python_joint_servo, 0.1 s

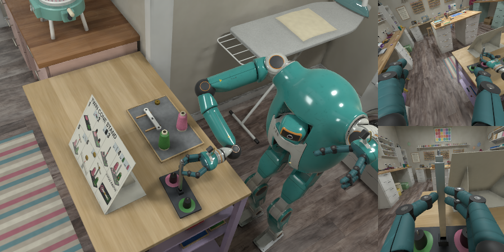R joints 77 40 -93 106 -19 -95 -157, 595 -113 977, 99 -14 -1, -14 -99 -1, 11, tips 0 -14 144, 12 14 146, -12 14 146. L joints 32 87 45 137 -89 87 -64, 355 298 1314, 90 -24 -38, -35 -89 -28, 126, tips 0 75 145, 12 -74 147, -12 -74 147. Torso joints 478. Base. Camera 1138 537 2207, -43 -51 -75, -81 58 7
right.servo_j([1.350, 0.693, -1.615, 1.851, -0.330, -1.659, -2.747])
right.gripper.move(0.011)
right.move_thumb(0.000, -0.014, 0.144)
right.move_index(0.012, 0.014, 0.146)
right.move_middle(-0.012, 0.014, 0.146)
left.servo_j([0.566, 1.513, 0.783, 2.398, -1.552, 1.517, -1.116])
left.gripper.move(0.126)
left.move_thumb(0.000, 0.075, 0.145)
left.move_index(0.012, -0.074, 0.147)
left.move_middle(-0.012, -0.074, 0.147)
torso.move(0.478)
base.move(0.000, 0.000, 0.000)

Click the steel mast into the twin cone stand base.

right.servo_j([1.351, 0.690, -1.625, 1.842, -0.344, -1.646, -2.746])
right.gripper.move(0.000)
right.move_thumb(0.000, 0.000, 0.139)
right.move_index(0.012, 0.004, 0.142)
right.move_middle(-0.012, 0.003, 0.142)
left.servo_j([0.566, 1.511, 0.782, 2.398, -1.553, 1.516, -1.116])
